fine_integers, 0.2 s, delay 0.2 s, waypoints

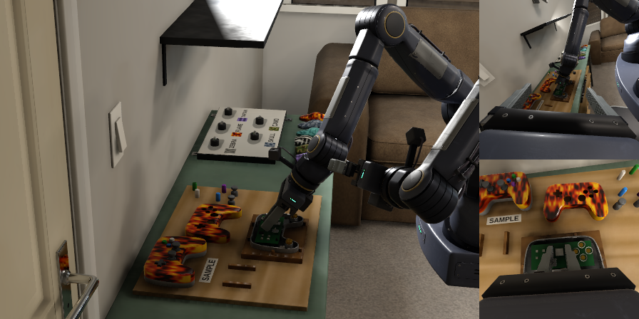R 520 82 881, 56 -1 -83, -1 -100 0, 23. L 323 346 1132, 44 -86 -26, -86 -31 -40, 110. Base. Camera 358 1631 1700, 13 -91 -39, -99 -15 1
52038,8198,88113,29966,-179,9154,2271,32344,34608,113176,16050,-15354,15982,11000,0,0,0

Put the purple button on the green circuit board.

52190,7209,90113,29966,-189,9170,2571,32341,34567,113193,16050,-15371,15987,11000,26,53,-2
